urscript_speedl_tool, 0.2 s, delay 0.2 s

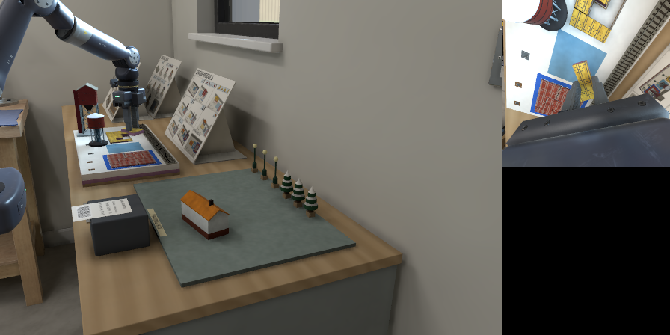R -395 341 1382, 2 100 -1, 41 0 91, 24. Base. Camera 452, 0 33 94, 100 -1 0

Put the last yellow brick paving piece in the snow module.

speedl(in_tool([0.190, 0.082, 0.030, 0.03, -0.03, 1.17]), a=5)
rq_move(215)
set_base([0.000, 0.000, 0.00])
